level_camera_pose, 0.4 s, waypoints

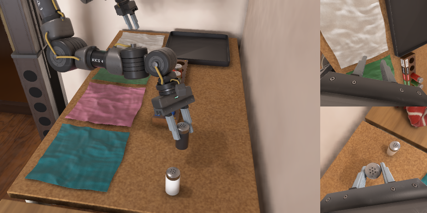R 66 550 602, 30 87 -40, -81 1 -59, 39. L -132 543 1376, 34 94 -6, 72 -30 -63, 40. Base. Camera 677, 0 61 80, 100 0 0
R517637400530587460419501441039 L467636594534594494572470437040 B500500500

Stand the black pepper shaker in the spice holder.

R517628416529586459418501443034
